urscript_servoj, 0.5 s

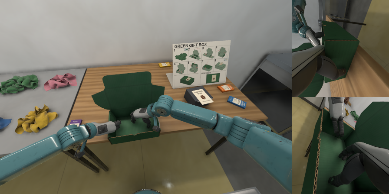R joints 51 28 -67 95 49 -53 2, 473 -32 797, 0 1 -100, 54 84 1, 69, tips 15 4 124, 21 88 126, 4 89 125. L joints 41 48 -68 110 31 -29 -31, 480 126 806, 65 2 -76, -5 100 -2, 15, tips 14 -40 122, 20 -71 124, 5 -70 124. Torso joints 304. Base. Head -8 47. Camera 147 -12 1359, 67 -10 -73, -15 -99 0
servoj([0.8853, 0.4819, -1.1776, 1.6587, 0.8477, -0.9246, 0.0406]) # right
rq_move(72) # right
set_thumb([0.015, 0.004, 0.124]) # right
set_index([0.021, 0.088, 0.126]) # right
set_middle([0.004, 0.089, 0.125]) # right
servoj([0.7134, 0.8370, -1.1853, 1.9175, 0.5391, -0.5107, -0.5437]) # left
rq_move(215) # left
set_thumb([0.014, -0.040, 0.122]) # left
set_index([0.020, -0.071, 0.124]) # left
set_middle([0.005, -0.070, 0.124]) # left
set_torso([0.304])
set_base([0.000, 0.000, 0.0000])
set_head([-0.1477, 0.8205])

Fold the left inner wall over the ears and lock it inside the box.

servoj([0.8798, 0.4765, -1.1823, 1.6381, 0.8467, -0.9112, 0.0273]) # right
rq_move(74) # right
set_thumb([0.015, 0.005, 0.125]) # right
servoj([0.7129, 0.8289, -1.1870, 1.9059, 0.5329, -0.5001, -0.5504]) # left
rq_move(255) # left
set_thumb([0.016, -0.051, 0.118]) # left
set_index([0.020, -0.066, 0.123]) # left
set_middle([0.005, -0.068, 0.123]) # left
